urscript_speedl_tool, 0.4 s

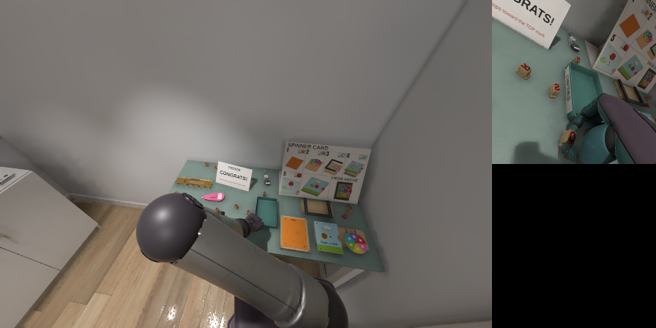R 21 773 363, 0 100 0, 58 0 81, 7, tips 15 30 124, 16 61 125, 7 44 69, -10 40 61, -21 40 55. Base. Head -2 44. Camera 810, 0 70 72, 100 0 0

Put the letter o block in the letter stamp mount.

speedl(in_tool([0.082, -0.041, -0.138, 0.07, 0.00, -0.16]), a=5)
rq_move(255)
set_thumb([0.000, 0.000, 0.000])
set_index([0.000, 0.000, 0.000])
set_middle([0.000, 0.000, -0.008])
set_ring([0.000, 0.003, -0.006])
set_little([-0.001, 0.001, -0.005])
set_base([0.000, 0.000, 0.000])
set_head([0.00, 0.00])
